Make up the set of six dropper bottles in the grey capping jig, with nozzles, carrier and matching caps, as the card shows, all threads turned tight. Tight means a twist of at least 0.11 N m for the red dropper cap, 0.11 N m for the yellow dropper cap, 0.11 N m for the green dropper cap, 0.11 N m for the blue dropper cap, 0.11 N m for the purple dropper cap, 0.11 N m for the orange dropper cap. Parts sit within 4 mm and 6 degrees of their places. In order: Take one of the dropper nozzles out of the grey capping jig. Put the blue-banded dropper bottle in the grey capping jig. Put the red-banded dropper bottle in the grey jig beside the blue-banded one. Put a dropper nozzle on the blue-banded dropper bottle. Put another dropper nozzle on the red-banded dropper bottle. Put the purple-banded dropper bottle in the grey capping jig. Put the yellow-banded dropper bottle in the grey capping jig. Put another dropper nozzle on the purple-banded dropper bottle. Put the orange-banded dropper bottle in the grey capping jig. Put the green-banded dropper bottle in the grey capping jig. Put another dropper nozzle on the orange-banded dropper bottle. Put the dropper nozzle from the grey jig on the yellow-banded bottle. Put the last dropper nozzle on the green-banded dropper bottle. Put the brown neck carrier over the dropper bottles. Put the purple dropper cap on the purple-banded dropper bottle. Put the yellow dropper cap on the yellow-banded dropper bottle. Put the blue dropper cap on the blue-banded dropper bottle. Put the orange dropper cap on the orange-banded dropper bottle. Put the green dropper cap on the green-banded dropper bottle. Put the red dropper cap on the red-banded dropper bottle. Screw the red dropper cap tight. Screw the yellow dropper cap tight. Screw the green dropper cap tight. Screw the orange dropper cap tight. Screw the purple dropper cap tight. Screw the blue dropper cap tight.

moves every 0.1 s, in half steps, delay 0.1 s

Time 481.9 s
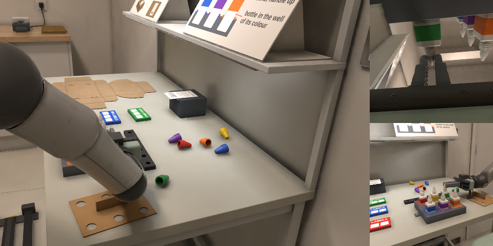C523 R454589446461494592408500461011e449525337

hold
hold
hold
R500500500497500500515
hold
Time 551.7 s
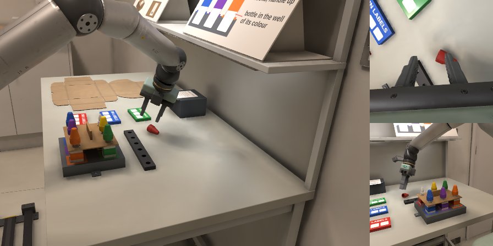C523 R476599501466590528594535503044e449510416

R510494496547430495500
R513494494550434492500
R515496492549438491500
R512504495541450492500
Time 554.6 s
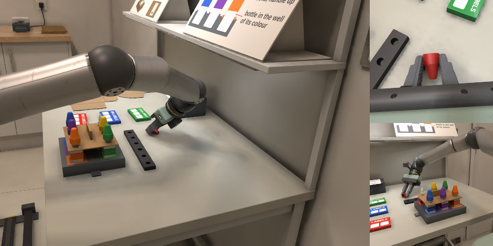C523 R477611500443573537555500583025e466537406

hold
hold
R500492500500500500490
R497480497500500500490
R488458489500500500490
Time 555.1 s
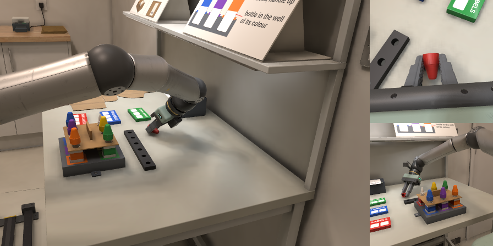C523 R477609500443573537555500583024e466537406

R475438482
R460418468
R450410459
R444414456492500497500
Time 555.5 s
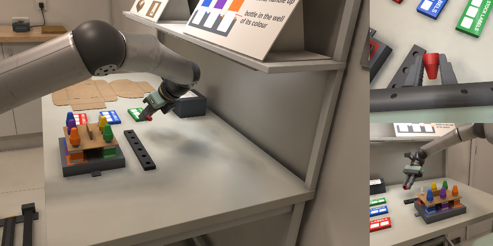C523 R472597496444574538556500583024e463525399

R448428458482502492500
R455452465467504484500
R465474470453506475500
R470490476444508468500
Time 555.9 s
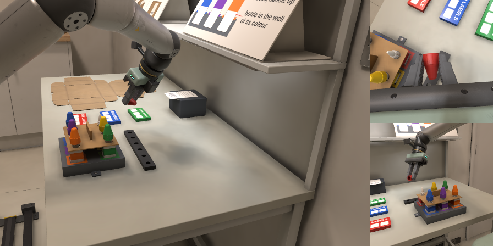C523 R460581486452584524559510580024e451505394

R476498476439512463500
R477500478440512460500e436466575
R477500478440512457500e443480577
R478500479441512453500e447488578
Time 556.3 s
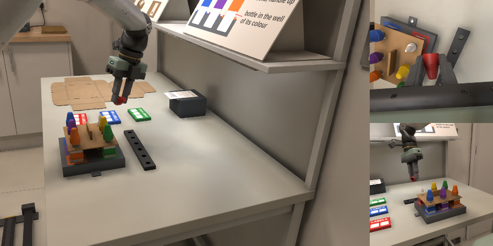C523 R454580480479597486570525566024e436493408

R477498480443512452500e454500580
R476498479444512451500
R477500478446510449500
R476500479447508448500
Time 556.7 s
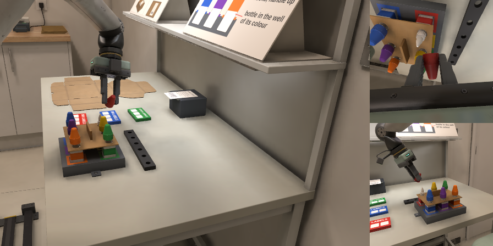C523 R450580476506587451583523550024e425492425

R477500480450508448500
R481504485458506454500
R484510488468502464500
R490514492480500481500
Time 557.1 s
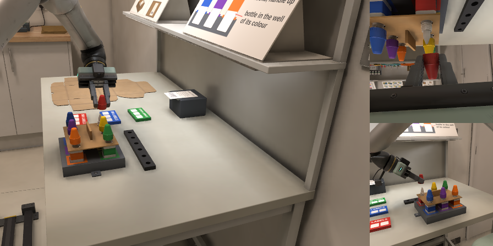C523 R445580471530557424592505540024e418498441

R496512496492502491500
R499506499e492504510
R499502501500500500500
hold
